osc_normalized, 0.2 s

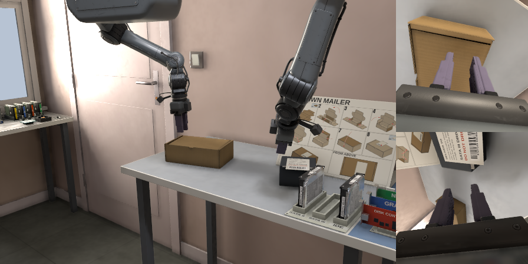R 240 -401 958, 59 29 -75, -75 -16 -65, 32. L 427 95 926, 3 -5 -100, 100 7 2, 30. Base. Camera -906 -747 1307, 84 48 -25, 49 -87 -3

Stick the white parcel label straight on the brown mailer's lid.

[-0.020, -0.192, -0.149, -0.047, -0.040, -0.008, 0.33, 0.000, 0.000, 0.000, 0.000, 0.000, 0.000, 0.36, 0.000, 0.000, 0.000]
